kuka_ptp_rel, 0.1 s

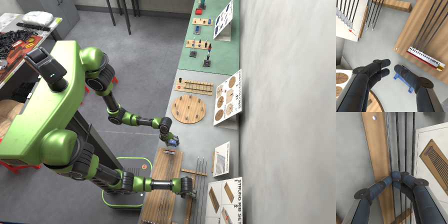R joints 0 11 77 1 -98 10, 582 -231 832, 49 -9 -87, 85 -15 50, 0, tips 0 -8 146, 12 9 147, -12 8 147. L joints -14 -7 108 13 -104 23, 470 107 897, 54 -8 -84, -83 -20 -52, 8, tips 0 13 145, 12 -12 146, -12 -12 146. Torso joints 729. Base. Camera 474 -470 2178, -4 55 -83, 100 2 -3

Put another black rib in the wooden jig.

R: PTP_REL {A1 -0.12, A2 -1.23, A3 3.34, A4 0.03, A5 -2.10, A6 0.17}
L: GRIP(8.8)
